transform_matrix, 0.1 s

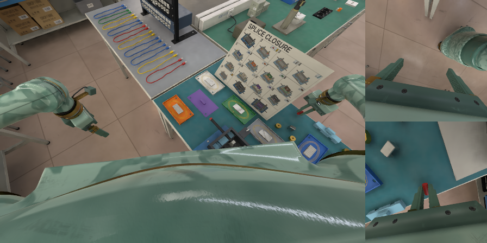R 348 -679 32, 2 0 -100, 95 31 1, 12. L 332 326 145, 0 -1 -100, -76 -65 1, 110. Base. Camera 105 -6 614, 40 -4 -92, -10 -99 0
right matrix: -0.310 0.951 0.015 0.348 0.951 0.310 -0.001 -0.679 -0.006 0.014 -1.000 0.032; gripper: 0.012
left matrix: 0.647 -0.762 -0.001 0.332 -0.762 -0.647 -0.007 0.326 0.004 0.005 -1.000 0.145; gripper: 0.110
base: 0.000 0.000 0.000

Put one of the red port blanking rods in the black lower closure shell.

right matrix: -0.310 0.951 0.016 0.334 0.951 0.310 0.003 -0.687 -0.002 0.016 -1.000 0.062; gripper: 0.000
left matrix: 0.647 -0.762 -0.001 0.331 -0.762 -0.647 -0.007 0.326 0.005 0.005 -1.000 0.145
base: 0.000 0.000 0.001
